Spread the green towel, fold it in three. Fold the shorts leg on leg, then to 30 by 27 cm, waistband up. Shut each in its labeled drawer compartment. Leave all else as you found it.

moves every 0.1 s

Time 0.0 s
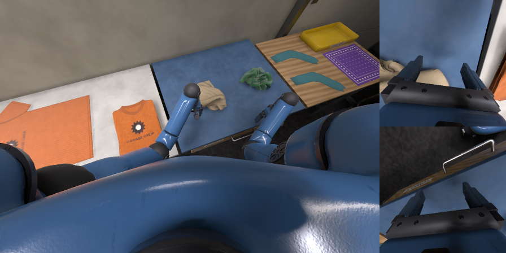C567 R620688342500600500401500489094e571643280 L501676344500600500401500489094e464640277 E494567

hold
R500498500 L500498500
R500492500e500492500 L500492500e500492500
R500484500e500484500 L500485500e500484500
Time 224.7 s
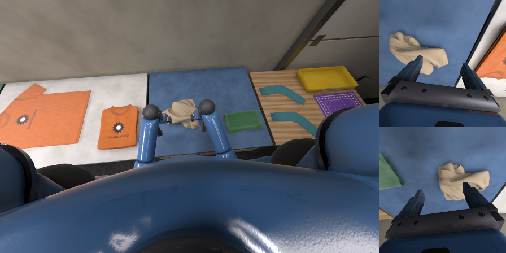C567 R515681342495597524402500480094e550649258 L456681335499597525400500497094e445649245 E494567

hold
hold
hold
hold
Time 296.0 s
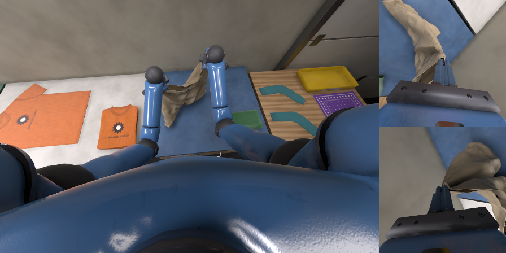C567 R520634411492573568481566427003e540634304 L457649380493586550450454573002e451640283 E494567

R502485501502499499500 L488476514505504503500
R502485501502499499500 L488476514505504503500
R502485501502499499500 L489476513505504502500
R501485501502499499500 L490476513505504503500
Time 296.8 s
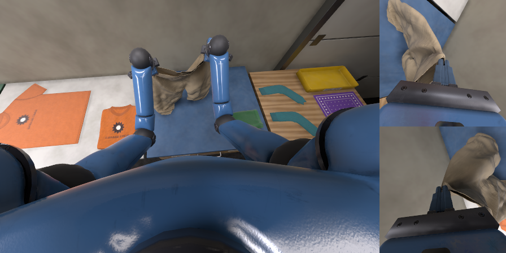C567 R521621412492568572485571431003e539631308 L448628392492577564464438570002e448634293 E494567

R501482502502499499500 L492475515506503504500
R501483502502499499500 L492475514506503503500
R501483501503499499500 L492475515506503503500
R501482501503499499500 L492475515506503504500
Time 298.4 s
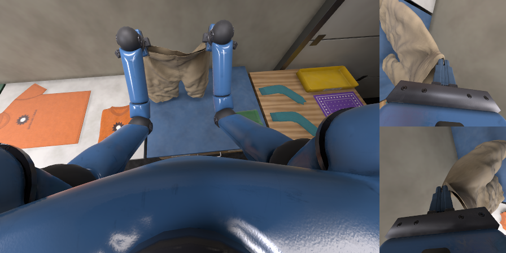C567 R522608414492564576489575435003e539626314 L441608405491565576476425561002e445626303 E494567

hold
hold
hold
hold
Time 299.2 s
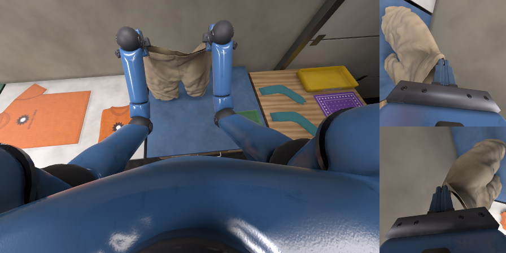C567 R522608414492564576489575435003e538626314 L441608405491565576476425561002e445626303 E494567

hold
hold
hold
hold
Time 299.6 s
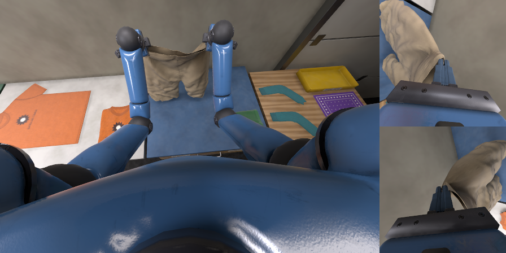C567 R522608414492564576489575435003e539626314 L441608405491565576476425561002e445626303 E494567

hold
hold
hold
hold
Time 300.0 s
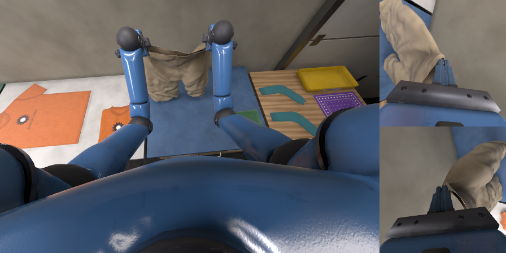C567 R522608414492564576489575435003e538626314 L441608405491565576476425561002e445626303 E494567

hold
hold
hold
hold
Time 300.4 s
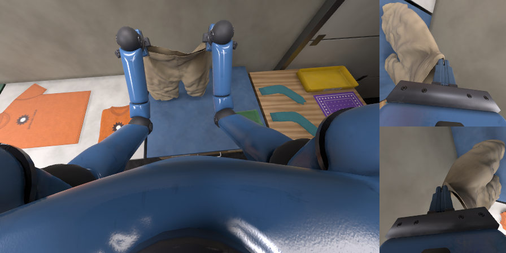C567 R522608414492564576489575435003e538626314 L441608405491565576476425561002e445626303 E494567

hold
hold
hold
hold
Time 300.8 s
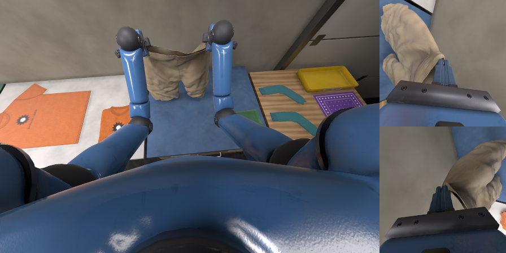C567 R522608414492564576489575435003e539626314 L441608405491565576476425561002e445626303 E494567

hold
hold
hold
hold
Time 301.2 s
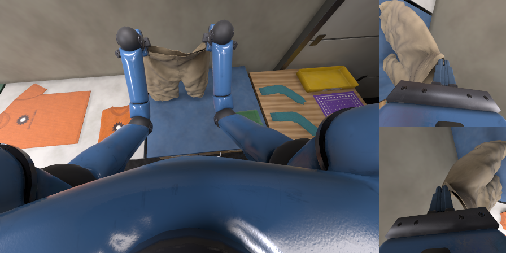C567 R522608414492564576489575435003e539626314 L441608405491565576476425561002e445626303 E494567

hold
hold
hold
hold
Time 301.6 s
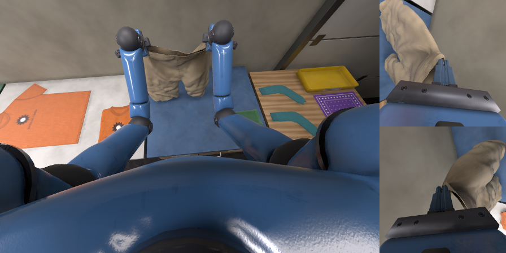C567 R522608414492564576489575435003e538626314 L441608405491565576476425561002e445626303 E494567

hold
hold
hold
hold
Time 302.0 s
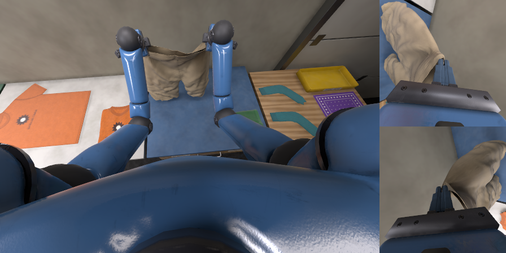C567 R522608414492564576489575435003e539626314 L441608405491565576476425561002e445626303 E494567

hold
hold
hold
hold
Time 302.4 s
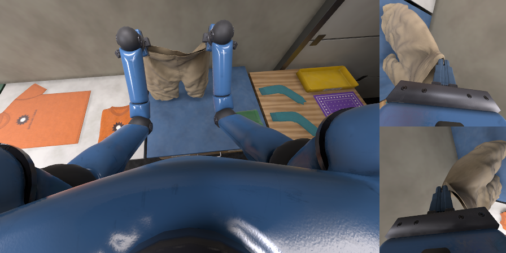C567 R522608414492564576489575435003e539626314 L441608405491565576476425561002e445626303 E494567

hold
hold
hold
hold
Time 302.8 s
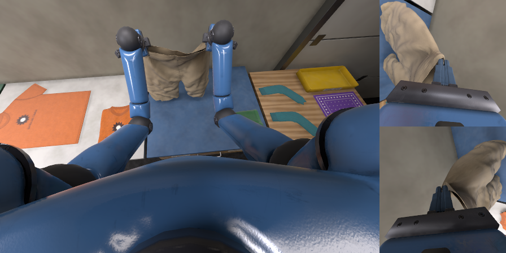C567 R522608414492564576489575435003e539626314 L441608405491565576476425561002e445626303 E494567

hold
hold
hold
hold
hold
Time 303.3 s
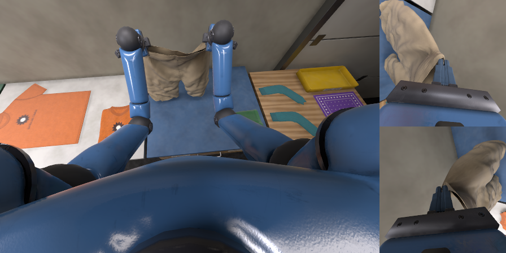C567 R522608414492564576489575435003e538626314 L441608405491565576476425561002e445626303 E494567

hold
hold
hold
hold
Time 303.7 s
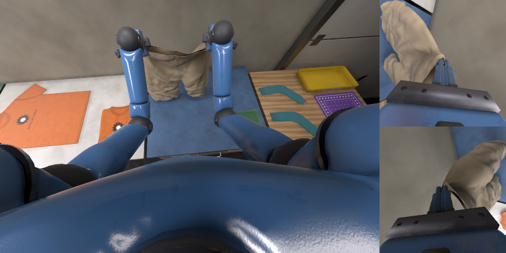C567 R522608414492564576489575435003e538626314 L441608405491565576476425561002e445626303 E494567

hold
hold
hold
hold
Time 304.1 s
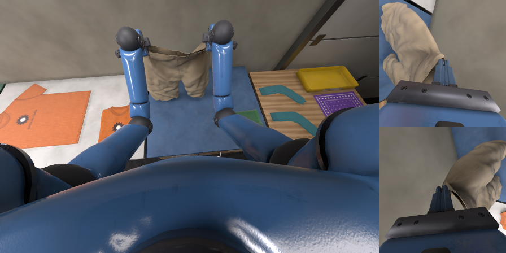C567 R522608414492564576489575435003e539626314 L441608405491565576476425561002e445626303 E494567

hold
R500499511502499499500 L497499511501501501500
R499500525503498499500 L494499524502502501500
R498502536503498498500 L492501535504502502500
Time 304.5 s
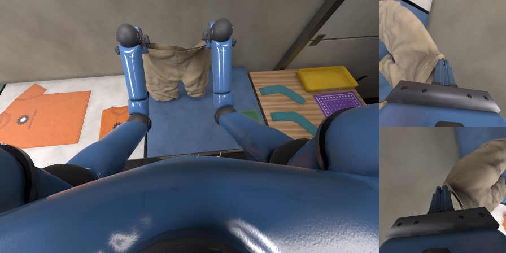C567 R521608422491562578491577437003e539625317 L439608413492563577478423560002e444624306 E494567

R497503541504498497500 L492503540505502503500
R498505536506498497500 L492504535505502504500
R499506526506497497500 L493505525505502504500
R500509512 L496508511503502503500
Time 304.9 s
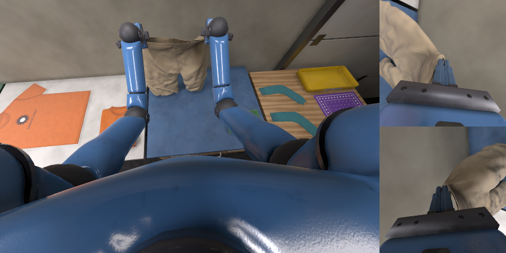C567 R520611435491558581497581442003e539619320 L436611426491558581484419556002e443619310 E494567

R501513500501499499500 L499512499
R501523491499499499500 L501522491499501501500
R502532487498500499500 L502532487498501500500
R502535485497500500500 L502536484497500500500
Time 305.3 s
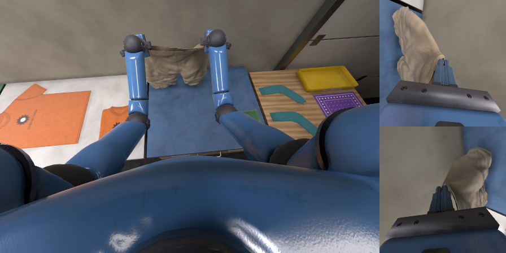C567 R521623432491560580498580440003e539624317 L436623423492559580485420558002e443624306 E494567

R502535483497500500500 L502535483497500500500
R502532482497500499500 L502532482497500500500
R502528481497500499500 L502529481496500500500
R502526479497500500500 L502526479496500500500
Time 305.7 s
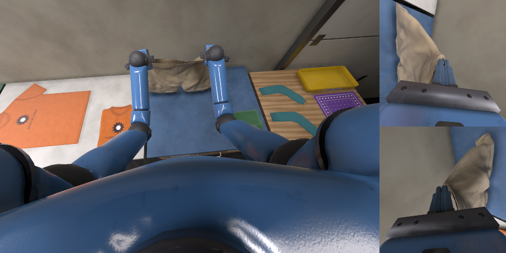C567 R522637424491564577499577436003e541631308 L437637415492564576485423562002e443631297 E494567

R502526477496500500500 L502525477497500500500
R503525476496500500500 L502525476497500500500
R503525475497500499500 L502525475497500499500
R503525474497500499500 L502525474496500499500
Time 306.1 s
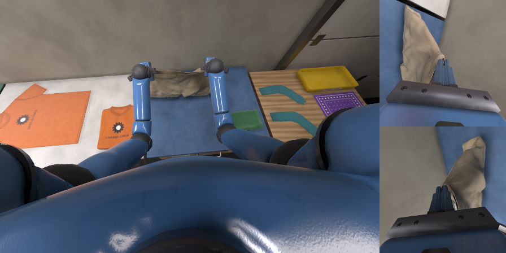C567 R523648415492567573499574432003e542638299 L438648405492567574484426566002e444637288 E494567

R503524474497500500500 L502524474496500500500
R503524474497500500500 L503524474497500500500
R503524474496500500500 L503524473497500500500
R503524473496500499500 L503524473496500500500
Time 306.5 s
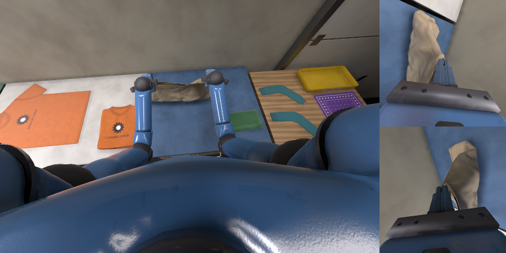C567 R524660402492572569500569428003e544643288 L440660392493572570484430570002e444643277 E494567

R503524473497500499500 L503524474496500500500
R503524475497500500500 L503524475497500500500
R503522477496500500500 L502523476497500500500
R502514486 L501514486
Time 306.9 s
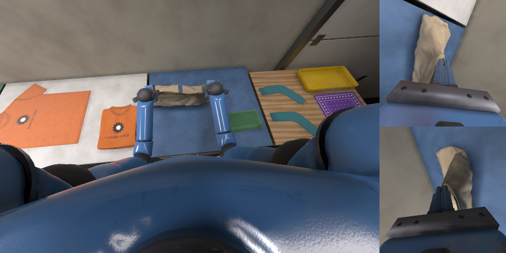C567 R526670392492575565500566425003e546646278 L441670382493575566483434573002e444646267 E494567

L501504496499500500500
R500500500
hold
hold
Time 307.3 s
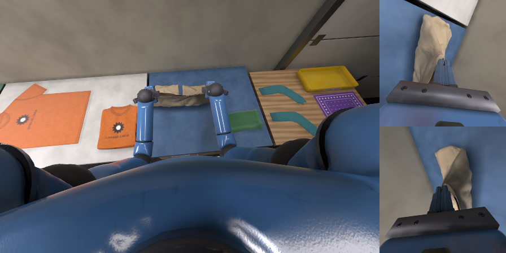C567 R526671391492575565500566424003e547647277 L441671382493575565483434574002e444646265 E494567

hold
R501510488499500500500 L501510488498500500500
R502521478497500499500 L502521478497500499500
R503524474496500499500 L502524474497500499500
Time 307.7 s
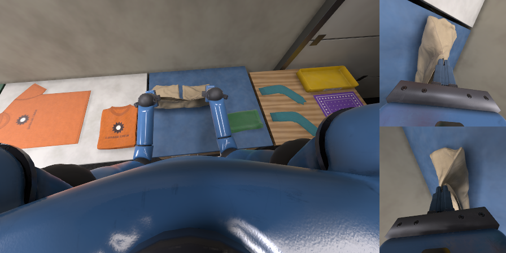C567 R526677385493577563501563422003e547648273 L442677376494577563483437576002e444647261 E494567

R503524474496500500500 L502524474496500500500
R503525474497500500500 L503524474496500500500
R503525475497500499500 L503524475496500500500
R503524475496500499500 L502524475496500500500
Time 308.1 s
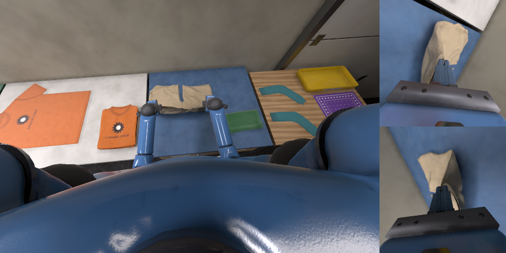C567 R528688374494581559501559419003e549649263 L443688364494581558483441579002e444649252 E494567

R503524475496500500500 L502525474496500500500
R503524474496500500500 L503524474496500499500
R503523473496500500500 L503523474497500499500
R503523474496500499500 L503523473496500500500
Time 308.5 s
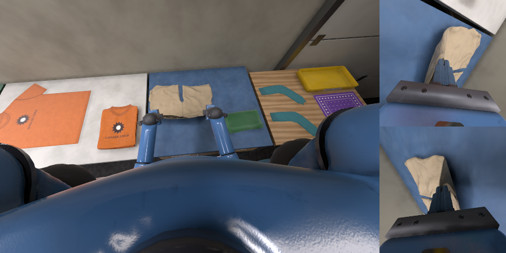C567 R529699362494584554501554416003e552649254 L444699353494584554482446582002e444649242 E494567

R503523474496500499500 L502523473496500500500
R503524473496500500500 L502524474495500499500
R503524473495500500500 L503524474495500499500
R503523474495500499500 L503523473495500500500
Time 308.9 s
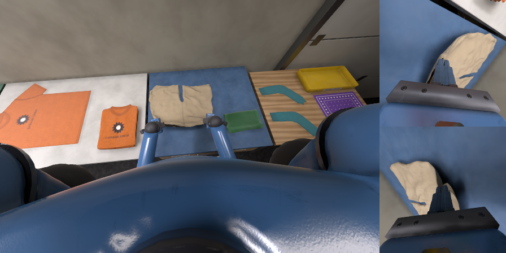C567 R530710350494588548502548412003e554649246 L445709341495588548482452586002e444649234 E494567

R504522473495500499500 L503523472495500500500
R504522472495500499500 L503522473495500499500
R503521472495500500500 L503521472495501499500
R503520471494500500500 L503520471494501500500
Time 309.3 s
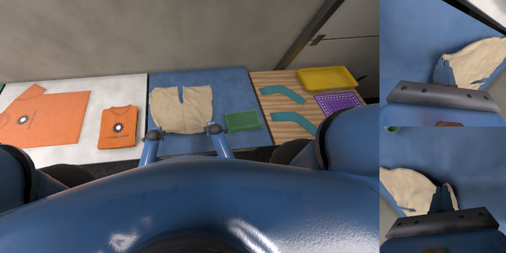C567 R532718340495591542502542409003e555648240 L447718330496591542482458589002e443648227 E494567

R503519472494500499500 L503519471494500500500
R502516476495500499500 L502515476494499499500
R502510483496500500500 L501510483496500499500
R501505491 L501505491
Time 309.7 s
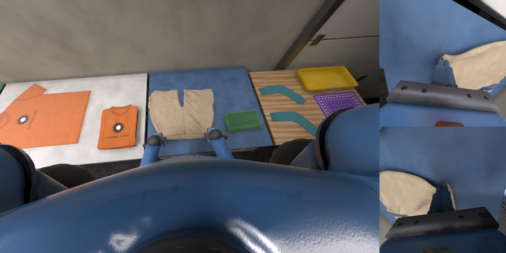C567 R533725330496594535502535406003e557647236 L448725320497594535481465592002e442647223 E494567

R500501497499500500500 L500502497499500500500
R500500500 L500500500
hold
hold
hold
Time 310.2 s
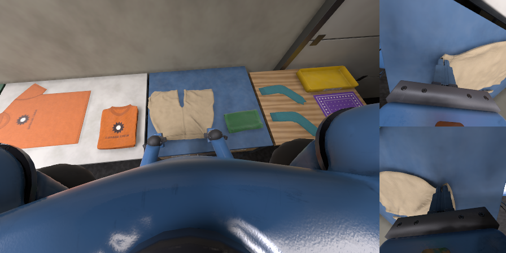C567 R533726329496594534502534406003e557647235 L448726319497594534481466592002e442647223 E494567

R500500500500500500531 L500499500500500500532
hold
L500500500
hold
hold
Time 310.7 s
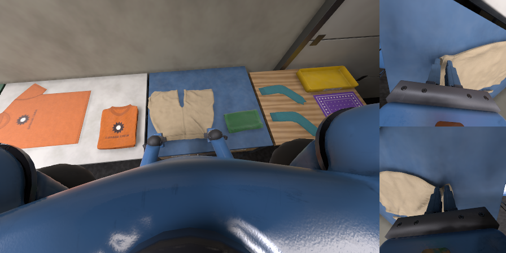C567 R533726329496594534502534406018e557647235 L448726319497594534481466592024e442647223 E494567

hold
hold
hold
R500499499 L500500499
R499500493497500499500 L501500495497500500500
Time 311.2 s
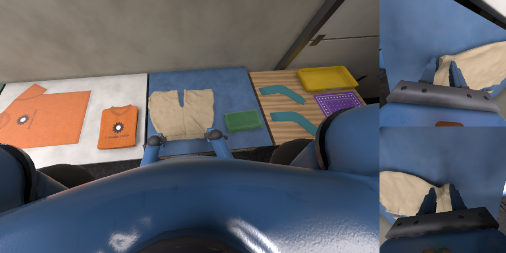C567 R533726328496594533502534406034e557647235 L448726318497594533481467592034e442647223 E494567

R499499487494501499500 L502500489494499500500
R500494484491501499500 L502497483492499499500
R501489484490502500500 L502493480491498499500
R500483490494507501500 L503485488494493498500
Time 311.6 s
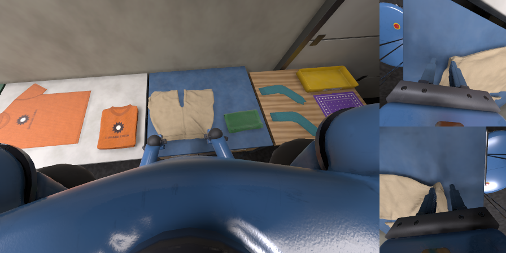C567 R533722322498598522499522402034e558647235 L449723311497598522478478595034e442647222 E494567

R499479497498511502500 L504479498498489497500
R498476501499512503500 L504474502500488497500
R497476502499512503500 L505473504500488497500
R497478502500513503500 L504476506500487497500
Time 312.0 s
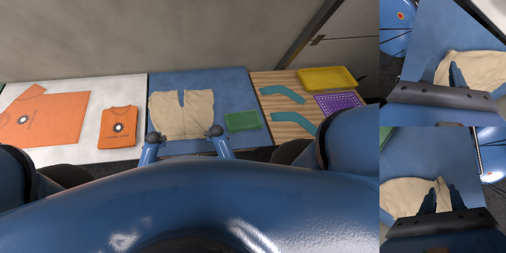C567 R532713322498598521482520404034e558647234 L451713312498598521462480590034e441647221 E494567

R497481503500512504500 L504479507501486497500
R497483504500512504500 L503481507502486496500
R497483506501512504500 L503482507502487495500
R497483507501511505500 L503483508502487495500
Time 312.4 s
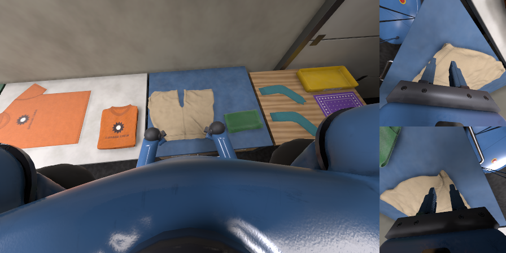C567 R531704324495597522461519410034e558647235 L452704316499597523440481578034e441647223 E494567

R496484509501511505500 L503484510502486496500
R496485511501512505500 L502484511502486496500
R496484512501512505500 L502484511502486496500
R497485512500511505500 L502484512503486496500
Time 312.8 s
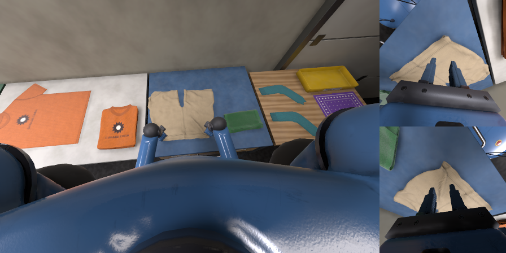C567 R529697329492597525444516419034e557648237 L453696321500596527423483562034e442648226 E494567

R496486514501511505500 L502485513503487495500
R496486516501512504500 L502486514502487495500
R496486517501512504500 L501487515502486496500
R496487518501511505500 L501487516502486496500
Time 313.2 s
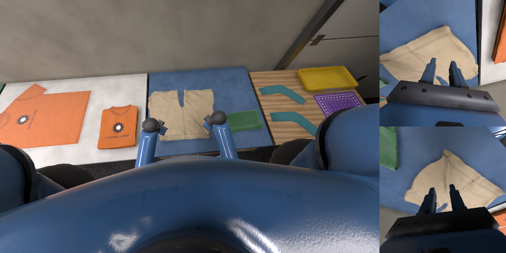C567 R527691336490596528429513430034e555649243 L454690327500595530411487544034e442649231 E494567

R496489519501511505500 L501488516502487495500
R496489520501512505500 L501489517502487495500
R495489521501512505500 L501490518502486496500
R495490522501511505500 L500491519503486496500
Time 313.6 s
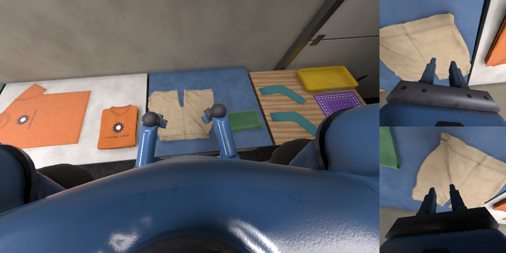C567 R525686345488594531417507445034e552649251 L454685335500594534403492523034e443649237 E494567

R496492524501511505500 L500492519503486496500
R496493525500512505500 L500493520502486496500
R496494525501511504500 L500495520502487496500
R497495520501509503500 L499496517502490496500
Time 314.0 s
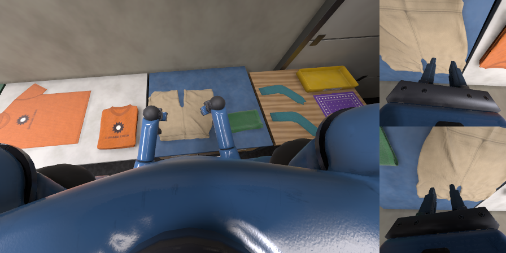C567 R523683356487593534409502460034e550649260 L454683344499593537400498503034e444649245 E494567

R498497514501506503500 L499498512501493497500
R499498507501503502500 L500498506501496499500
R499499502 L500499501
R500499499500500500500
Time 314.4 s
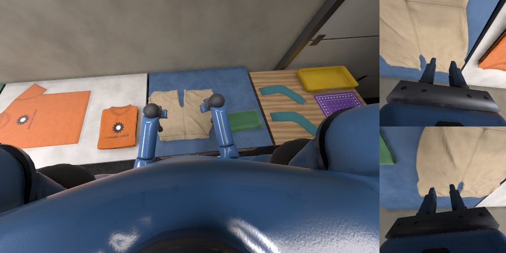C567 R523683359486593535407500464034e549649263 L454682346499593538400499497034e445649247 E494567

R500500499
R500500500
hold
R500500501
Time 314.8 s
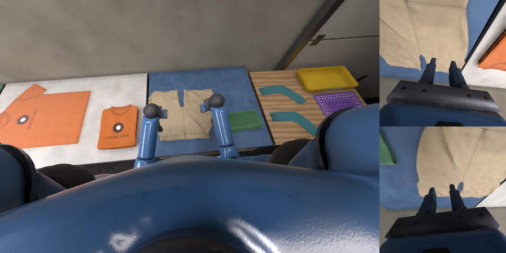C567 R523683359486593535407500464034e549649263 L454682346499593538400499498034e445649247 E494567

L500500500
R500500500 L500500500
hold
hold
B500498504
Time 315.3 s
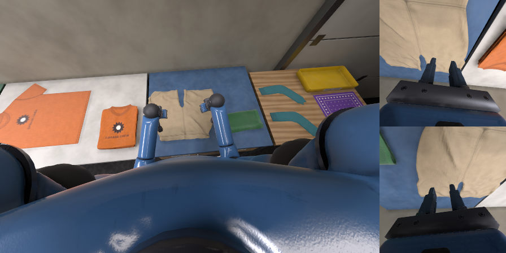C567 R523683359486593535407500463034e549649264 L454682346499593538400499498034e445649247 E494567

B498492515
B496485530
B494478544
B493473555
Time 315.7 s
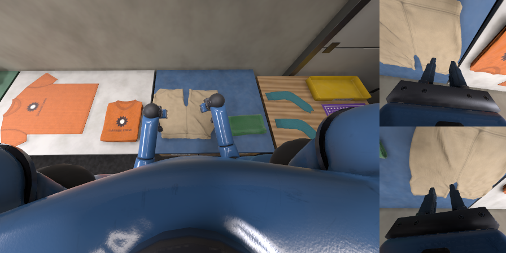C567 R523683359487593535407500463034e550649263 L454683346499593538400500498034e446649247 E494567

B493469563
B493466567
B493466567
B493469564
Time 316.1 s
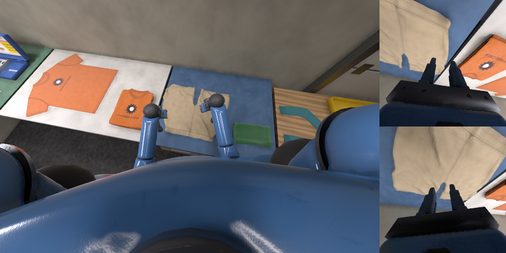C567 R523683359486593535407500463034e548649263 L454682346499592538400499498034e443649249 E494567

B494473557
B495478546
B497485533
B498492518
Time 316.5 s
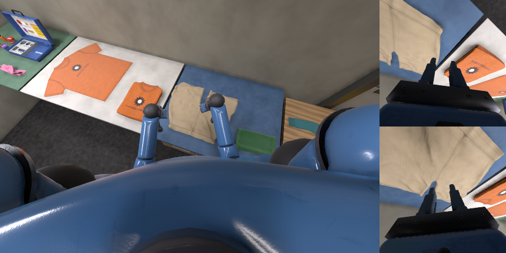C567 R522683359486593535407500464034e548649264 L453682346498592538400499498034e444649248 E494567

hold
hold
hold
hold
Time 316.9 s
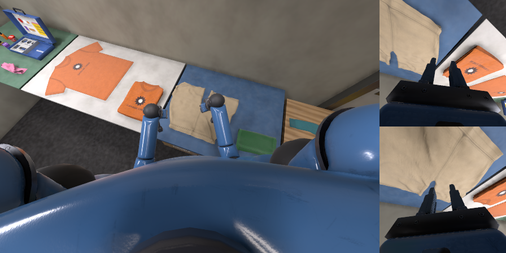C567 R523683359486593535407500463034e550649263 L454683346499593538400500498034e445649247 E494567

hold
hold
R501499507500503500540 L509500497500501500512
R501498515500507500540 L518500493499503500500
